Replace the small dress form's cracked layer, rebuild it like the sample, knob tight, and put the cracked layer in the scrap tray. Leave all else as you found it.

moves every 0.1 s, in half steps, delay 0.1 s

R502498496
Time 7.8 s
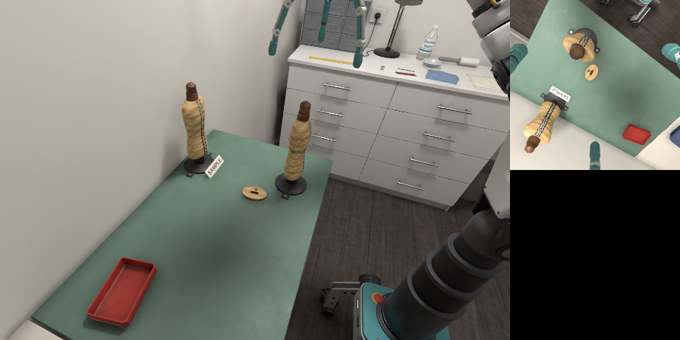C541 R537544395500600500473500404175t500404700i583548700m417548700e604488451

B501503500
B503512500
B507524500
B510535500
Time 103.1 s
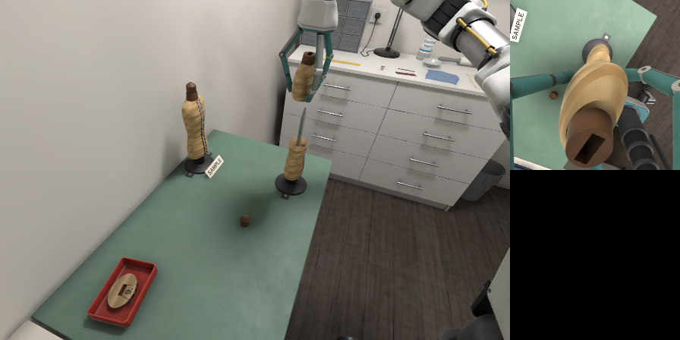C541 R539574407500600501593501462058t500465699i530517699m469518699e621530427

hold
hold
hold
hold
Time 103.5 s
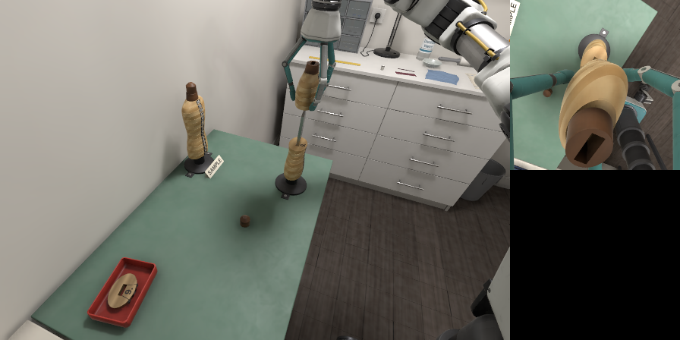C541 R540578406500600500593500464058t500465699i530517699m469518699e622531428

R502500498
R502504498
R502510498
R502516498i488491497m512489497
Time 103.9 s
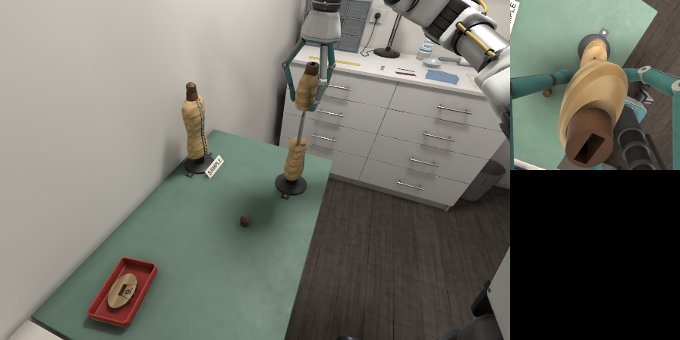C541 R540579406500600500593500464058t500465699i530517699m469518699e622532428

R502524498
R502530496
R502534496
R500540496
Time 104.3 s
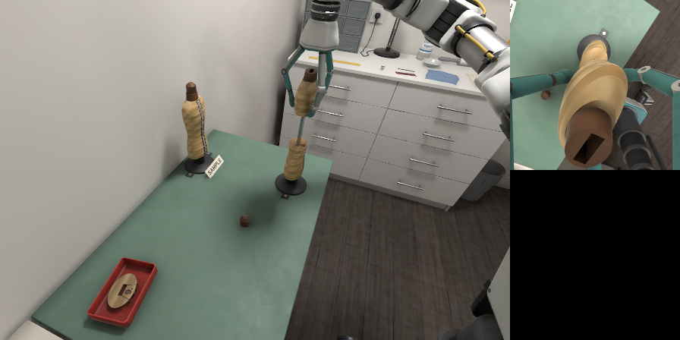C541 R540584406500600500593500464058t500465699i530517699m468518699e623533428

R502546498
R502552498
R500554496
R500556496
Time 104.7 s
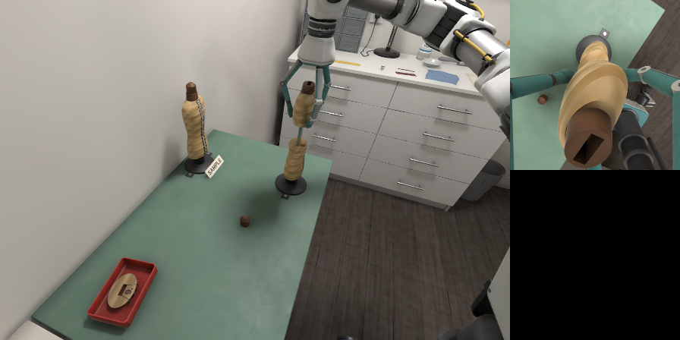C541 R540592406500600500593500464058t500465699i530517699m468518699e624536428

R500556498
R502556498
R502554496
R500550496
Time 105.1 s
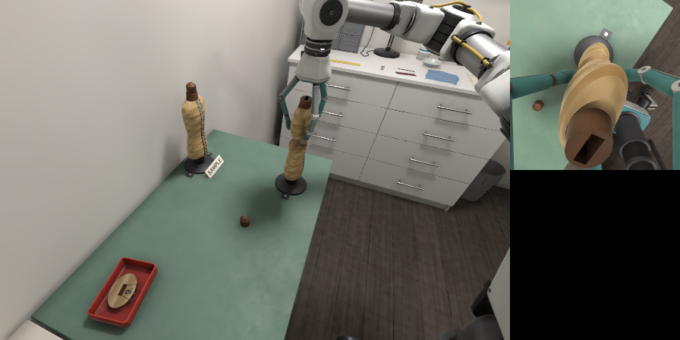C541 R540602406500600500593500464058t500465699i530517699m468518699e625539428

R500542496i489490497m513490497
R500532498t500508499i492493498m510493498
R500518498t500503500i497498500m503497500
R502508498t500499500i500501500m499500500
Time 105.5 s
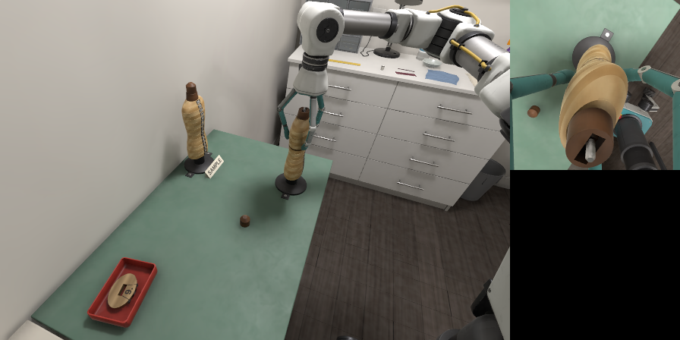C541 R540609406500600500593500464059t500465699i531517699m468518699e626540428

Rt500499500i501501500m499500500
Rt500498500i502501500m498500500
Rt500498500i502501500m498501500
Rt500494500i505503500m495503500
Rt500493500i506503500m495503500
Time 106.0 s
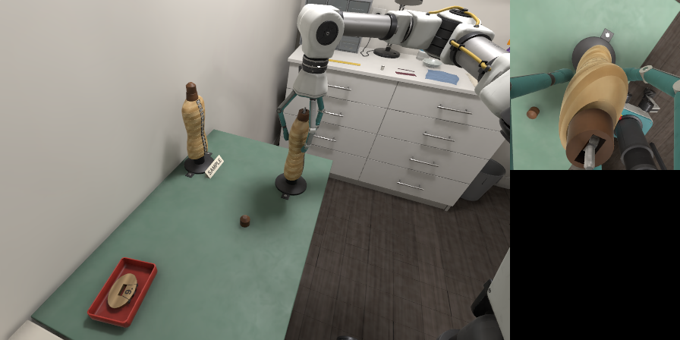C541 R540609406500600500593500464064t500462699i533519699m466519700e626540428

hold
hold
hold
hold
R500482496t500495500i504503500m496502500
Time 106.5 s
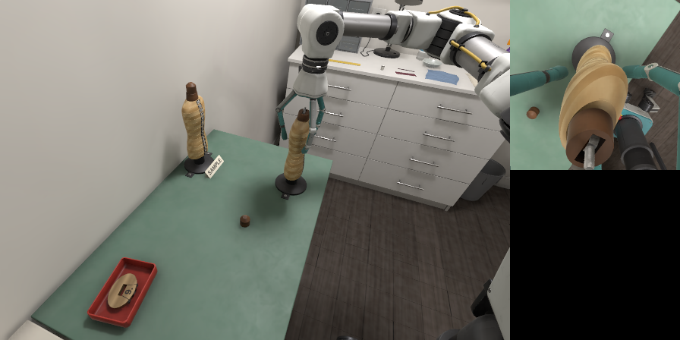C541 R540609406500600500593500464076t500456699i538522699m461522700e626540428

R500466496
R500440496i503502500m497502500e500484496
R502422498t500499500
R502404498
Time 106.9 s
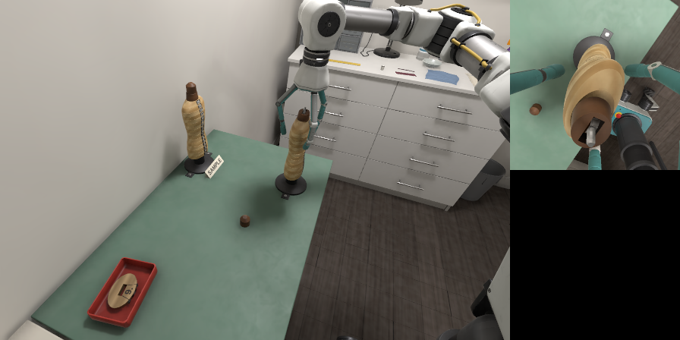C541 R540602406500600500593500464084t500451699i542524699m458524700e626538428

R502394498
R502388496
R500388494500496500500t500503500i498498500m502499500
R492390486500484500500t500509500i493496500m507496500
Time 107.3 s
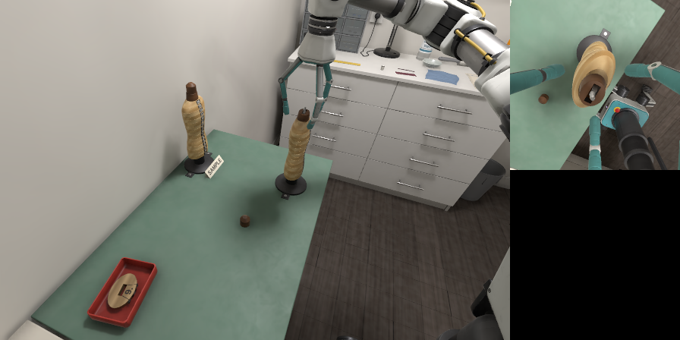C541 R540584406500600500593500464084t500452699i542524699m458524700e623534428

R483400474500468500500t500512500i490494500m510494500
R463434453502458500500t500512500i490494500m511494500e450448491
R445472435502452500500t500512500i490494500m511494500
R437512425502450500500t500502500i497498500m504498500
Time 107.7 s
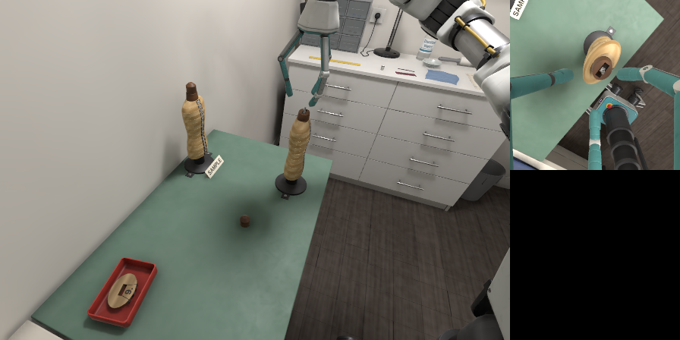C541 R535572401500600500599500484056t500467699i530517700m470517700e615525427

R436538423500450500500t500507499i491495498m509495498
R439558427500450500500t500503500i497498500m503498500
R441568429500450500500i496498499m504498499
R445574433500450500500t500506499i492496499m508495499
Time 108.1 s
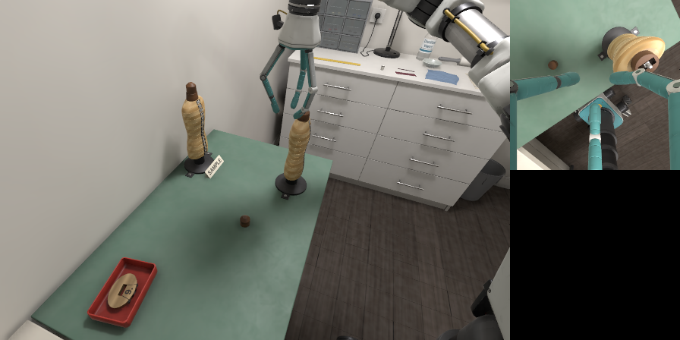C541 R524580389500600501599500512043t500472699i524514699m476514699e603522425

R447578435498450502500t500500501i500500501m499500500
R449582439498450502500i502501501e442508489
R453586441498452502500m495503501e442508487
R455588445500452502500t500499500
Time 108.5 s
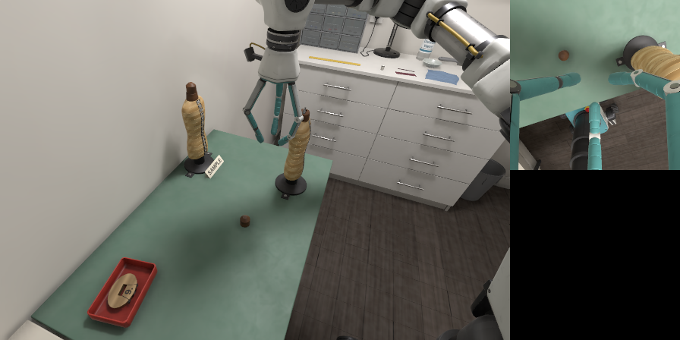C541 R515594379500600500592500540043t500472700i524514699m476513699e592522422

R457590447500450502500
R459594451500450502500
R463596453500450500500
R467600457500450500500
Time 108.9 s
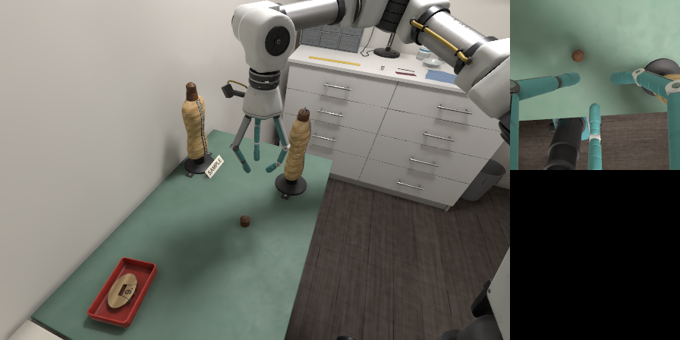C541 R508610371500600500577500564043t500472700i524514699m476514699e581526419

R471602461500450500500
R477600470500454502500e458536487
R484594478500458502500
R490576486500466502500
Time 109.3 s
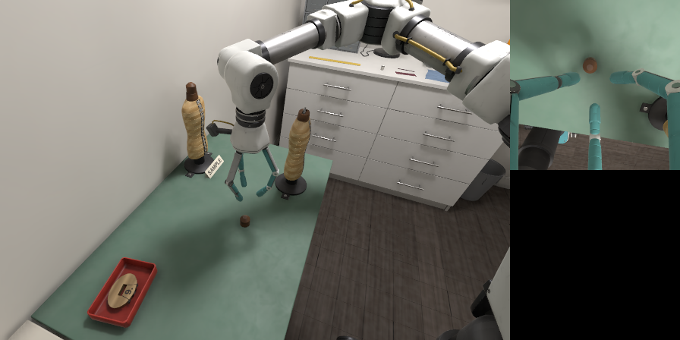C541 R504626366500600500557499582043t500472700i524514699m476514699e573531417

R496558490500476502500
R498534496
R502516496
hold
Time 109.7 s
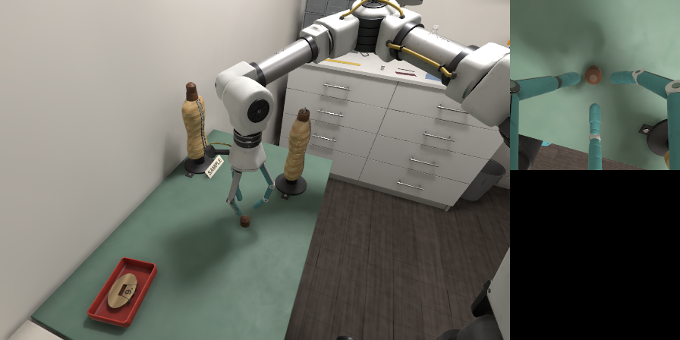C541 R503634365500600500548500588043t500472700i524514699m476514699e571535416

hold
hold
R502512498
R502526498
R502544496
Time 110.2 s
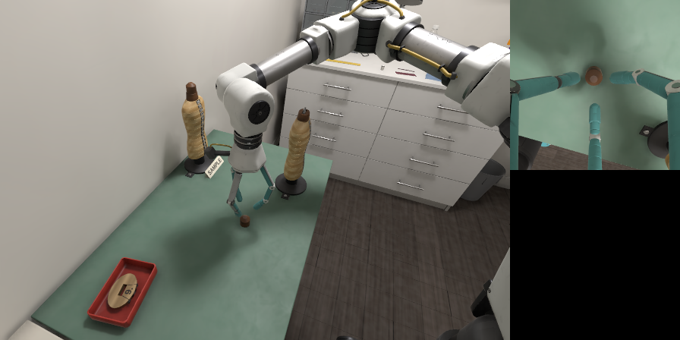C541 R503635365499600500548500588043t500472700i524514699m476514699e570536416

R502554496
R502554494
R504548496
R502536498500500500500
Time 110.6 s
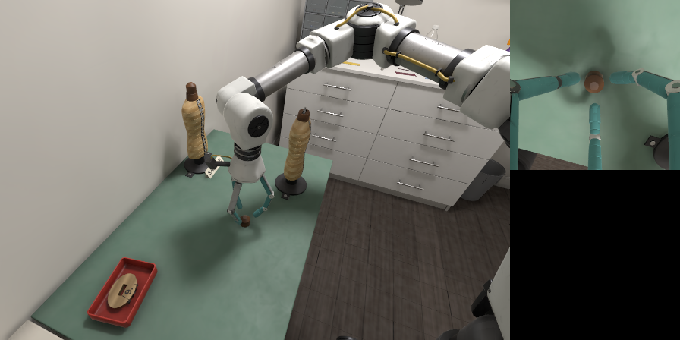C541 R503644365500600500548500588043t500472700i524514699m476514699e569540415

R502526498
R502514498
hold
R502502498
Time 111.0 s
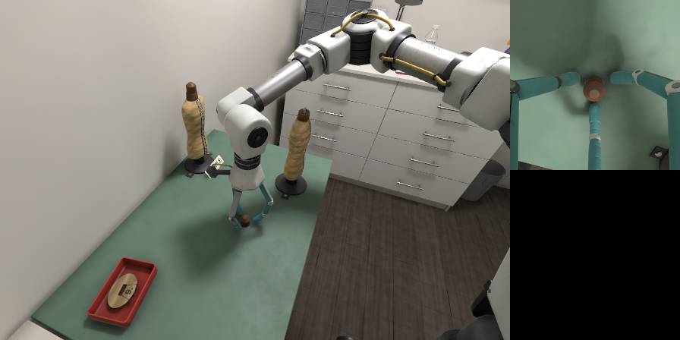C541 R503649365500600500548500588043t500472700i524514699m476514699e568541415

hold
hold
hold
Rt500506500i496498500m504498500
hold
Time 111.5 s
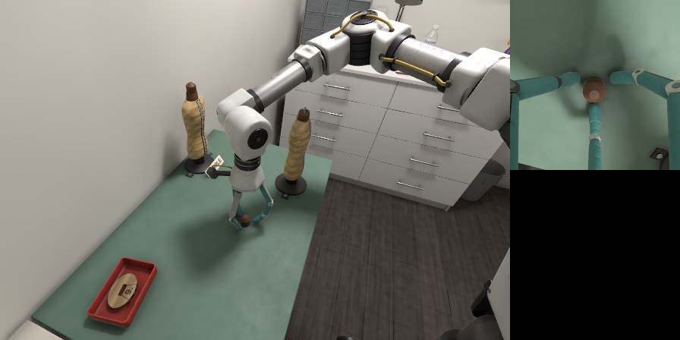C541 R503649365500600500548500588043t500472700i524514699m476514699e568542415

Rt500506500i496498500
Rt500506500i496498500m504498500
Rt500506500i496498500m504498500
Rt500506500i496498500
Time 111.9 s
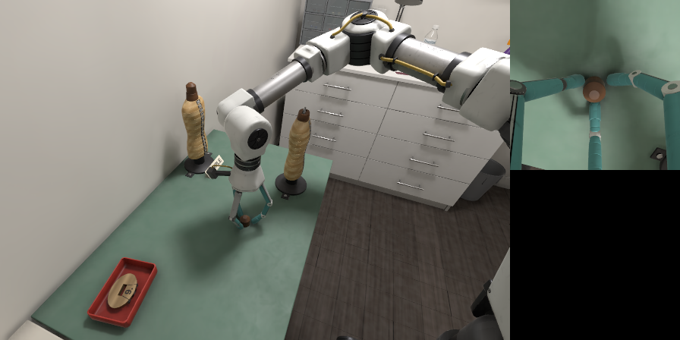C541 R503649365500600500548500588030t500481700i519511699m481511699e568542415

Rt500506500i496498500m504498500
Rt500501500i496497500m499500500
Rt500503499i496497499m504497499
Rt500507497i491494497m510494497
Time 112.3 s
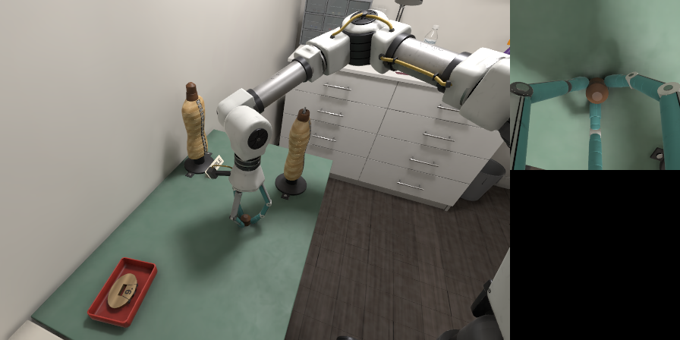C541 R503649365500600500548500588025t500484700i516510700m482511700e568542415

Rt500510496i489494495m514493495
hold
R500490496i488494495
R500476496i488493496m512493496
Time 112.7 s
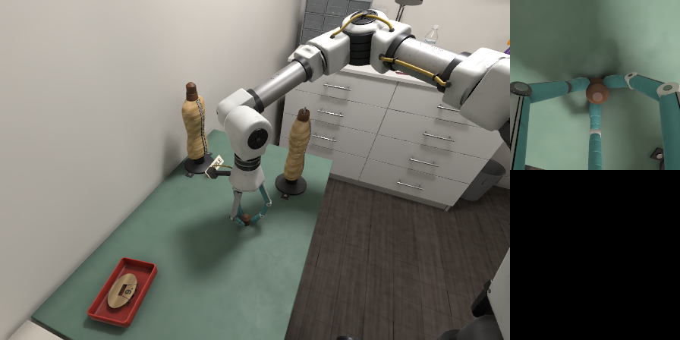C541 R503649365500600500548500588022t500486699i516509699m484510699e568542415

R502456498500492500500i487493496m512492496e512482506
R506440502500482500500m513492496e518472508
R512426510500470500500t500509497m513492495
R518416516500460500500m514493495
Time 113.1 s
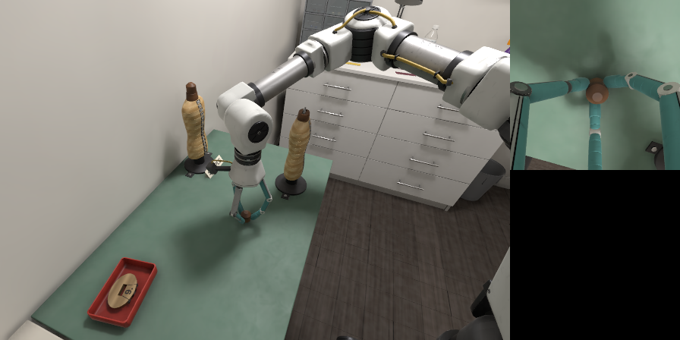C541 R503642365500600500543500590022t500486699i516509699m483510699e570537416

R526410523500452500500i487493495
R527406529500450500500
R531406531500448500500
R533408535500450498500
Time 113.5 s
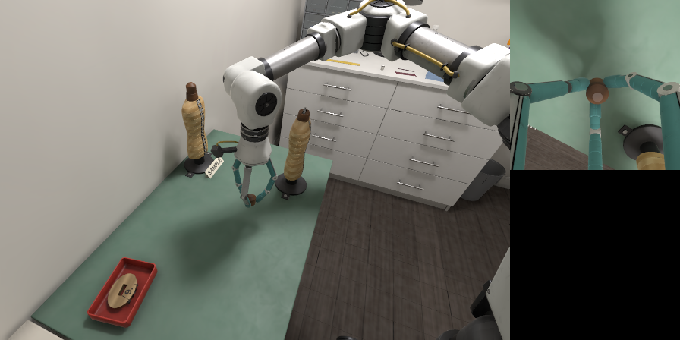C541 R507628369499600500518500598022t500486699i516509699m484510699e579533420

R535410535500448498500e560476519
R535412539502450498500
R537412539502450500500
R539412539502450500500
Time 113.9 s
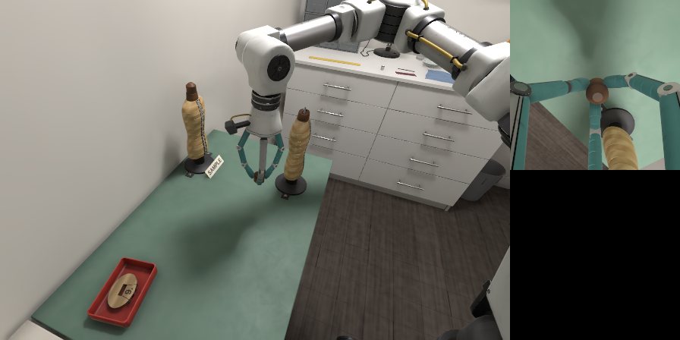C541 R513614376500600500489500599022t500486699i516509699m484510699e589529423

R539414541500448498500
R541416543500448498500i486494496
R541416543500448498500
R541416545500450500500
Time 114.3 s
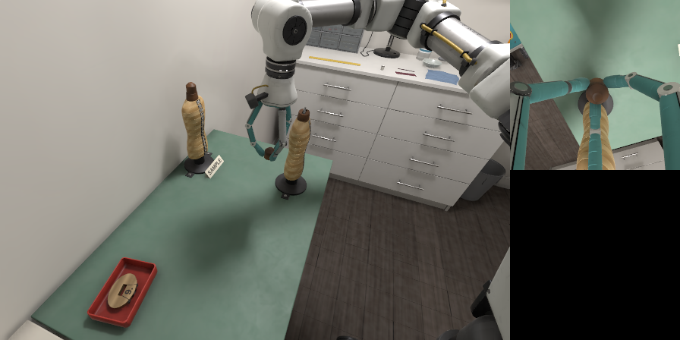C541 R519600383500600500461500592022t500486699i516510699m483510699e599528425

R543418545500450500500e556492507
R543420547502450500500e554496507
R545422547502448498500e554498507
R547424549502448498500
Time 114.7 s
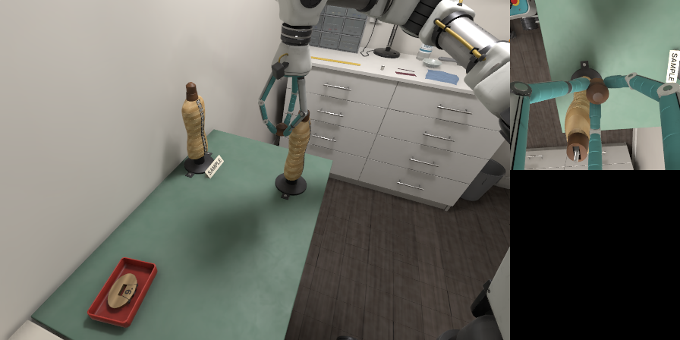C541 R526587391499600500436500577022t500486699i516510699m483510699e607527426

R549426551500448498500
R551430555500450500500
R549448553500452500500
R545474549502456500500
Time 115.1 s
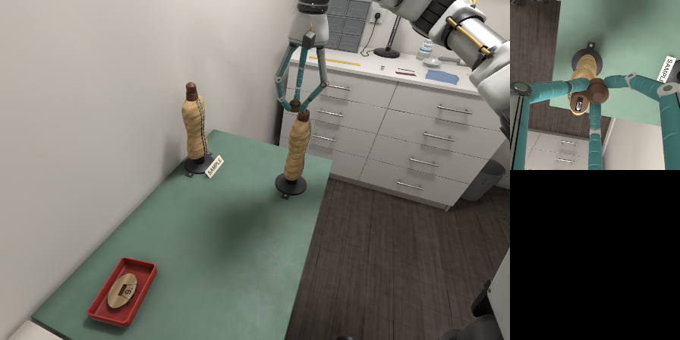C541 R533575400499600499417500556022t500486699i516510699m483510699e615529427

R535502537502464498500t500508498i485493495m515493495
R522522520502476498500
R510526508502486498500
R504518500
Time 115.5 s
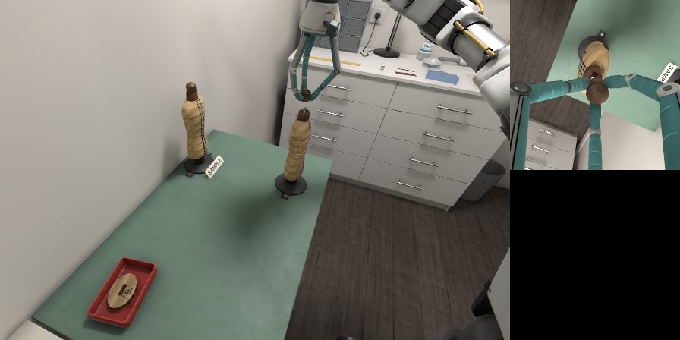C541 R539575406500600500408500539022t500486699i516510699m484510699e620532428

hold
hold
hold
R504500496
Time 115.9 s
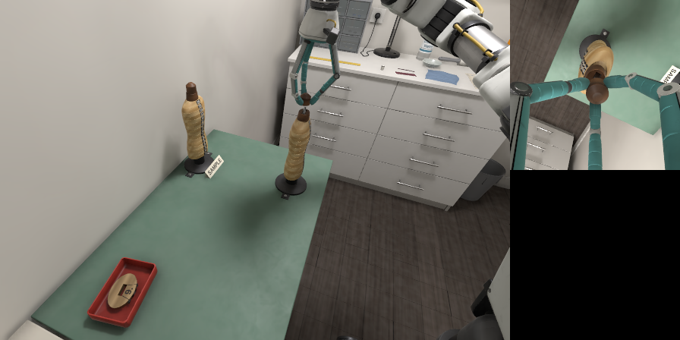C541 R539577406500600500407500537022t500486699i516510699m484510699e620532428

R508504494
R508508494
R506510496500500502500
R502512496
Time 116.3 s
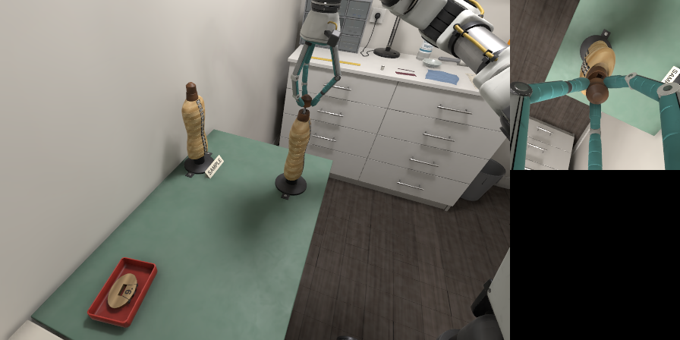C541 R540579406500600500407500537022t500486699i516510699m484510699e621533428

R500512496
R500512496
R502510496
R502508498500506500500
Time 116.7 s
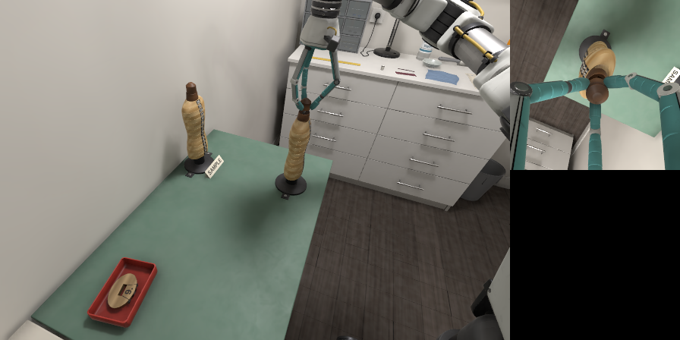C541 R540581406500600500407500537022t500486699i515510699m483510699e622534428

R502504498500514500500
R500500496500532500500
R500498496500552500500
R500498496500582500500
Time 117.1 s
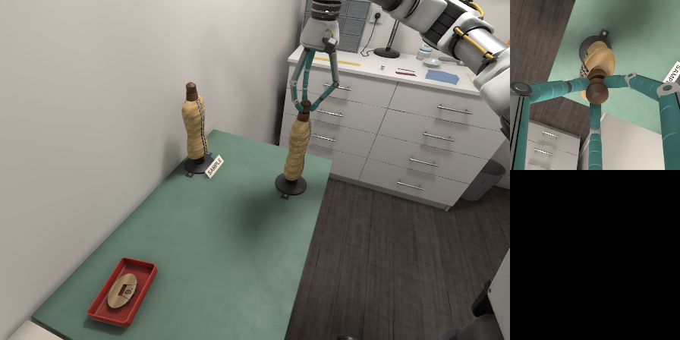C541 R540582406500600500414500550022t500486699i516509699m484510699e622534428

R502498498500608500500e510502500
R502498498500626500500
R502498498500632500500t500507498i484495495m516492494
R502498498500636500500
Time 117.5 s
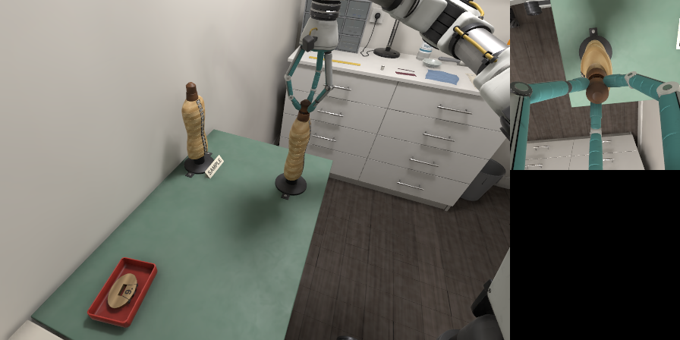C541 R540582406500600500461500592022t500486699i517509699m485511699e622534428

R504498498500636500500
R504498498500638500500e510502500
R504498498500638500500i483497494m514491495
R506498498500638500500
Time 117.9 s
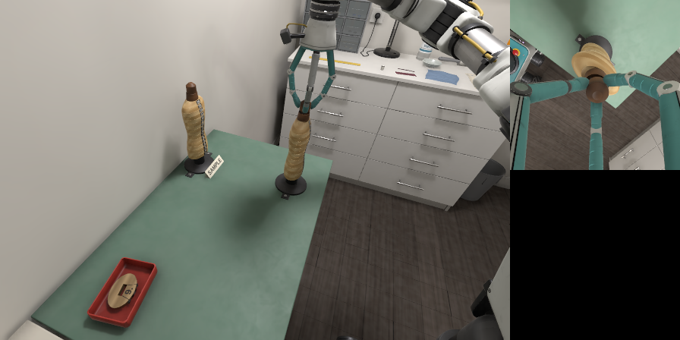C541 R539582406500600500537500593022t500485699i518508699m486510698e622534428

R506498498500636500500
R506498498500636500500e510502500
R508498496500636500500i482498495m512492495
R508498496500636500500
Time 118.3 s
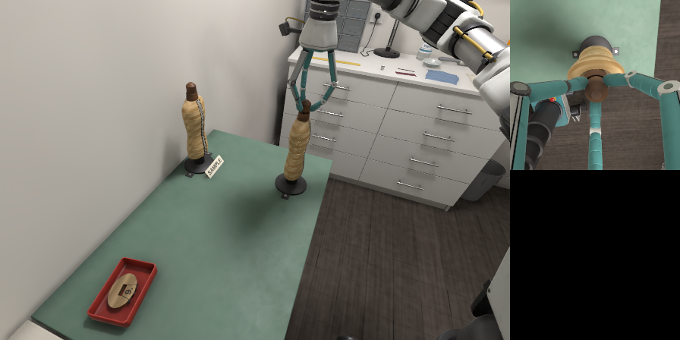C541 R539582406499600500591500541022t500484700i517508699m485509698e622534428

R508498496498638500500
R508498494498638500500
R506498494498638498500e506500500
R506498494500636498500
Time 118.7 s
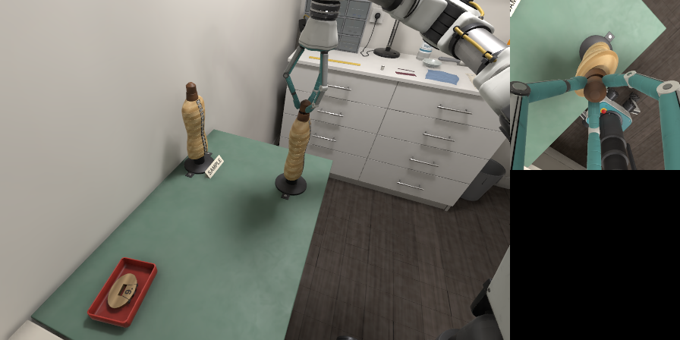C541 R539582407499600500594501465022t500483700i516507699m484507698e623534428

R506498492500636498500
R506498492500636498500
R506498492498636500500
R504498492498636500500e506498498
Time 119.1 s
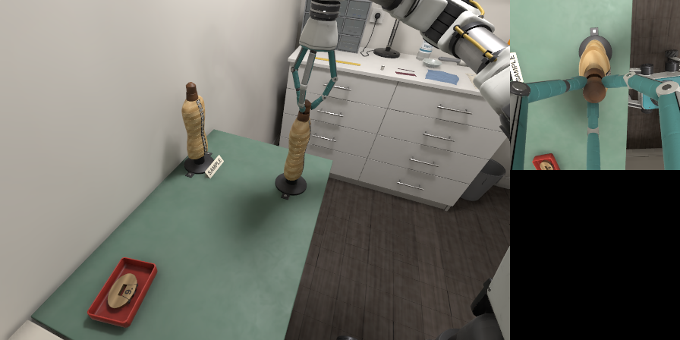C541 R539582407499600500543501410022t500483700i515508698m483506698e622534428

R504496492498636500500t500511497i486499496m515496496
R504496492500636500500
R504496492498636500500t500511497i488497496
R502498492498636500500
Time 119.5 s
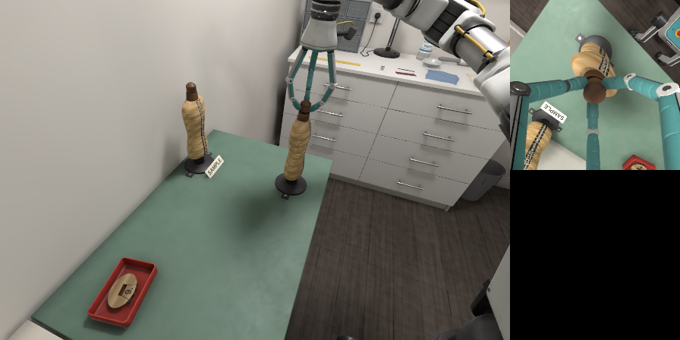C541 R540582407499600501468500405022t500484700i514509698m482507699e623533428

R502498492498630500500m517497495
R502498492498594500500
R502496494500552500500
hold
